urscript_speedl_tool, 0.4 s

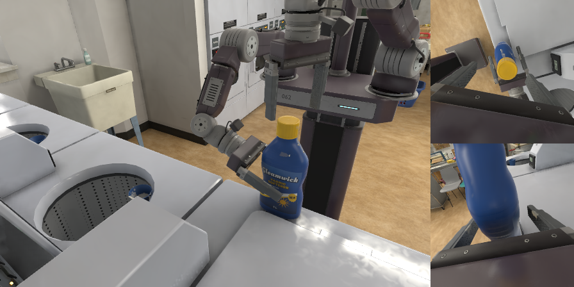R 158 431 533, 77 37 -51, -55 0 -83, 110. L 161 237 544, 0 100 0, -91 0 -41, 110. Camera 512, -2 51 86, 100 4 0

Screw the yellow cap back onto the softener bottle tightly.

speedl(in_tool([-0.001, -0.002, -0.178, 0.00, 0.00, 0.00]), a=5) # right
rq_move(0) # right
speedl(in_tool([-0.025, -0.128, -0.113, 0.00, 0.00, 0.00]), a=5) # left
rq_move(1) # left
